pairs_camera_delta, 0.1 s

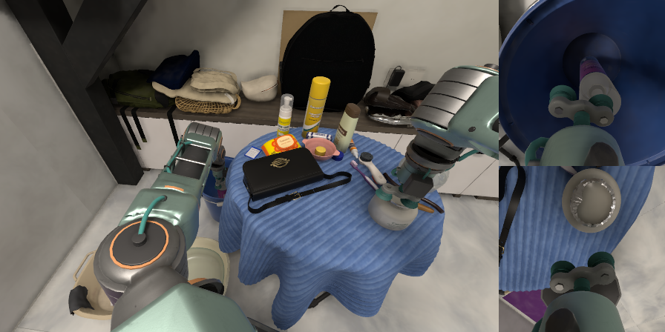R 308 68 469, 0 71 70, 91 30 -30, 40. L -141 80 1066, 0 72 70, 23 -68 70, 0. Camera 1053, 0 -72 -70

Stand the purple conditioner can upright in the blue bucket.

R: position x=+0 y=+0 z=+0 | L: position x=+1 y=+14 z=+6 rotation rx=-1.4 ry=-0.2 rz=+0.2
